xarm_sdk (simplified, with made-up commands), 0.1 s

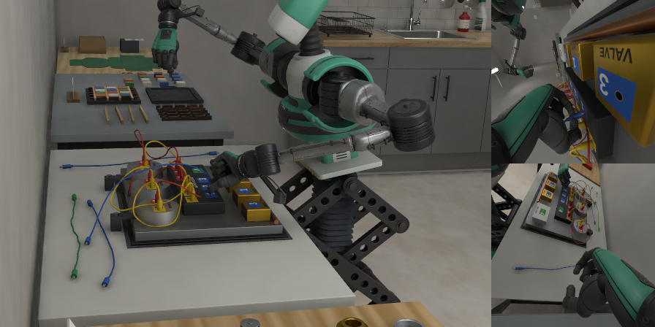R 399 -371 266, -14 -16 -98, 36 91 -20, 12, tips 18 28 107, 18 66 108, 6 44 75, -10 40 66, -21 39 60. L 407 244 85, 78 -32 -53, 36 93 -3, 1, tips 18 -35 106, 19 -56 108, 7 -45 64, -10 -43 57, -22 -41 52. Base. Camera 766 1971 680, -24 -93 -29, -97 24 4
right.set_servo_cartesian([399.5, -371.5, 266.1, -168.6, -3.9, 157.8])
right.set_gripper_position(107)
right.move_thumb(17.7, 27.8, 106.8)
right.move_index(17.5, 65.8, 107.8)
right.move_middle(6.1, 44.0, 74.6)
right.move_ring(-9.8, 39.9, 66.1)
right.move_little(-21.3, 39.3, 59.6)
left.set_servo_cartesian([407.2, 244.5, 85.1, -176.7, 57.7, 161.9])
left.set_gripper_position(8)
left.move_thumb(17.8, -34.5, 106.1)
left.move_index(18.7, -55.6, 108.0)
left.move_middle(6.8, -45.2, 63.6)
left.move_ring(-9.7, -42.7, 56.7)
left.move_little(-21.5, -41.5, 51.5)
base.move(0.0, 0.0, 0.0)

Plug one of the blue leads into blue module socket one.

right.set_servo_cartesian([399.7, -371.3, 266.2, -168.6, -3.9, 157.8])
right.set_gripper_position(110)
right.move_thumb(17.8, 27.8, 106.8)
right.move_index(17.4, 65.8, 107.7)
right.move_middle(6.0, 44.0, 74.5)
right.move_ring(-9.9, 40.1, 66.7)
right.move_little(-20.7, 39.5, 58.8)
left.set_servo_cartesian([407.0, 245.4, 83.7, -176.2, 57.3, 162.3])
left.set_gripper_position(2)
left.move_thumb(19.9, -45.5, 101.1)
left.move_index(20.7, -44.6, 102.0)
left.move_middle(6.8, -44.2, 63.6)
left.move_ring(-9.9, -42.4, 56.9)
left.move_little(-21.1, -41.5, 51.6)
